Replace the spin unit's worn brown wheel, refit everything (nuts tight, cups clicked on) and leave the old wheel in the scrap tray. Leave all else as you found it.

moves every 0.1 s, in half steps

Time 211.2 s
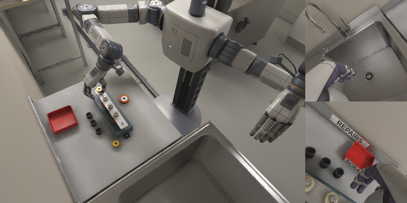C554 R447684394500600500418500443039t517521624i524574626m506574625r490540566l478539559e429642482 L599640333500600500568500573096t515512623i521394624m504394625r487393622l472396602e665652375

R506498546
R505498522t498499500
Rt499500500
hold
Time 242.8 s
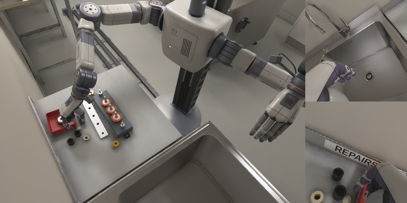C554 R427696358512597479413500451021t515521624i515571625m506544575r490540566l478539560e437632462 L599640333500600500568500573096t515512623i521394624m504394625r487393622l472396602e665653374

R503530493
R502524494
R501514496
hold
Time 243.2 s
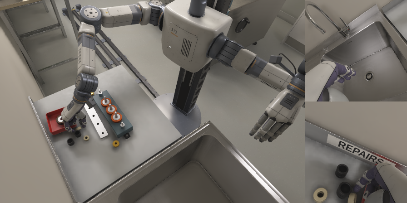C554 R428701357512597480413500451021t515521624i515571625m506544575r490540566l478539560e437634460 L599640333500600500568500573096t515512623i521394624m504394625r487393622l472396602e665653374

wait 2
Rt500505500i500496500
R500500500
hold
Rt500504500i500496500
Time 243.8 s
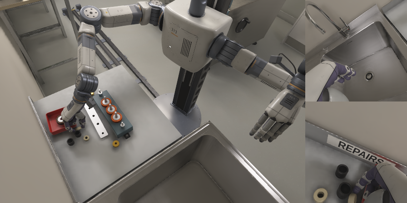C554 R428700356512597479413500451015t515526624i516568625m506544575r490540566l478539560e437634460 L599640333500600500568500573096t515512623i521394624m504394625r487393622l472396602e665653374

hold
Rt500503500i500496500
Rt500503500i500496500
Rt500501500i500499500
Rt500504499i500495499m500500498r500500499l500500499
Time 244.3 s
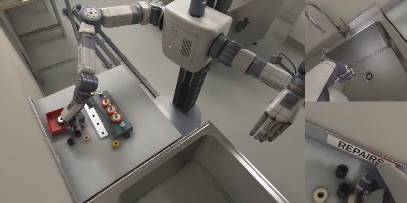C554 R428700356512597479413500451011t515528624i516565626m506544575r490540566l478539560e437634460 L599640333500600500568500573096t515512623i521394624m504394625r487393622l472396602e665653374

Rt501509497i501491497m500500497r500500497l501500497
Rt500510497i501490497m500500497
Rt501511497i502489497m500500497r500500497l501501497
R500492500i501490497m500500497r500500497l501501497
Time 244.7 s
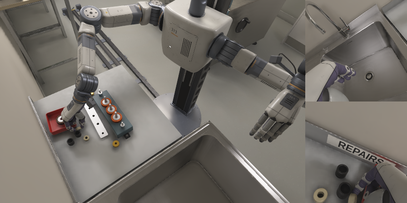C554 R428700356512597479413500451009t515529624i516563625m506544571r490540563l479539557e437634460 L599640333500600500568500573096t515512623i521394624m504394625r487393622l472396602e665653374

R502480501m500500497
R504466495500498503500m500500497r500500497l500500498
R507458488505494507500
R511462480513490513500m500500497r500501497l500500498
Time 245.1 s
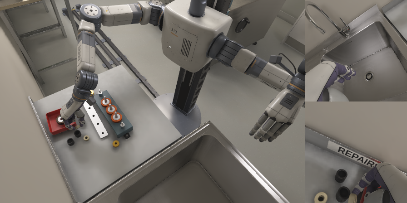C554 R428694356510598481414499449009t515529624i515563625m506544568r490540560l479540554e438631459 L599640333500600500568500573096t515512623i521394624m504394625r487393622l472396602e665653374

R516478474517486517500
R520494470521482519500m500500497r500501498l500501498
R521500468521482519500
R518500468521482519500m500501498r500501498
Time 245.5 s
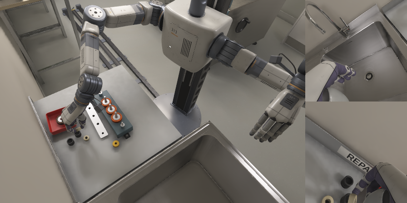C554 R432692350499600495421496439009t515529624i515563625m507544564r490541557l478541552e445629450 L599640333500600500568500573096t515512623i521394624m504394625r487393622l472396602e665653374

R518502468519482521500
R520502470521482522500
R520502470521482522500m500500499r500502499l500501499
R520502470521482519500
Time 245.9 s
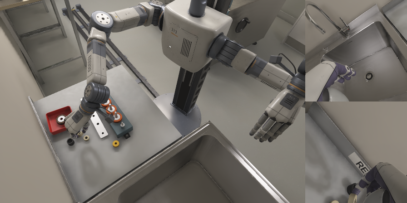C554 R435692344483598509430494429010t515529624i515563625m507545563r490542556l478541551e453629440 L599640333500600500568500573096t515512623i521394624m504394625r487393622l472396602e665653374

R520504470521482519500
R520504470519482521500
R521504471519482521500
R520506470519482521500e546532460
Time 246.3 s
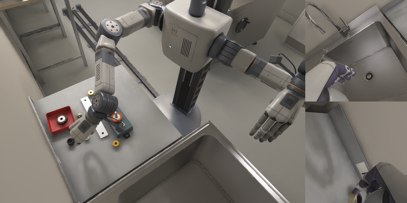C554 R439692338468593520441496419010t515529624i515563625m507545563r490543555l478542551e463631431 L599640333500600500568500573096t515512623i521394624m504394625r487393622l472396602e665653374

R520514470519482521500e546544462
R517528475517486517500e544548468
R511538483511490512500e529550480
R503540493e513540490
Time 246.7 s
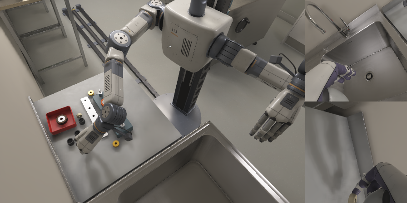C554 R442697333455585526450500414010t515529624i515563625m507545563r490543555l478542551e472641424 L599640333500600500568500573096t515512623i521394624m504394625r487393622l472396602e665653375

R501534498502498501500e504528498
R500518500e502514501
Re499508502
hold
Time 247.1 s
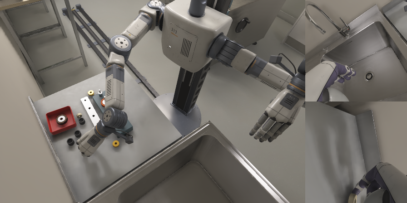C554 R442702333454585526451500413010t515529624i515563625m507545563r490543555l478542551e473645424 L599640333500600500568500573096t515512623i521394624m504394625r487393622l472396602e665653374

hold
hold
Rt501506499i501495499
R500498500t501500500i500499500
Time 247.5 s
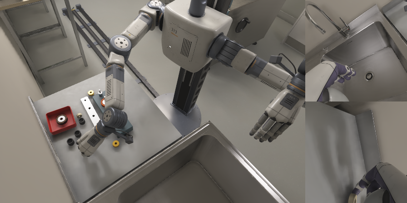C554 R442702333454585526451500413010t515529624i515563625m507545563r490543555l478542551e472645424 L599640333500600500568500573096t515512623i521394624m504394625r487393622l472396602e665653374

Rt500498500i500502500e499508502
Rt500496500i500504500
R499494502t500496500i500504500
R499480502i500504500m500500501r500499501l500500501e492502504
